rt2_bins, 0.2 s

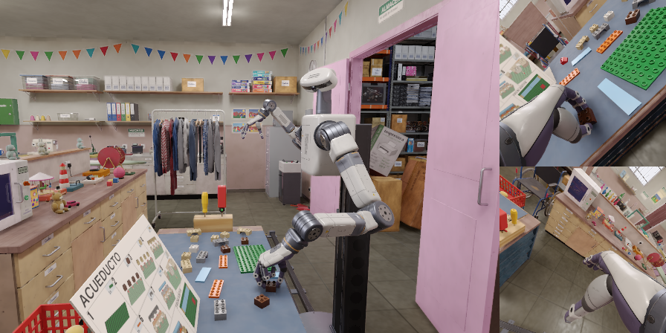R 339 -477 451, 0 0 -100, 100 0 0, 96, tips 15 -12 123, 21 106 124, 4 106 125, -13 107 122, -28 104 102. L 361 515 34, 0 0 -100, -98 19 0, 26, tips 15 -26 124, 24 -67 125, 6 -67 125, -10 -40 59, -21 -40 53. Base. Camera 491 1399 522, -7 -99 -13, -100 7 0

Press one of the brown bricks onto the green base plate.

0 128 128 128 128 128 128 0 128 128 128 128 128 128 128 128 128 128 128 128 128 128 128 129 127 141 128 128 130 225 128 128 128 128 128 128 128 128 128 128 128 128 128 128 128 128 128 128
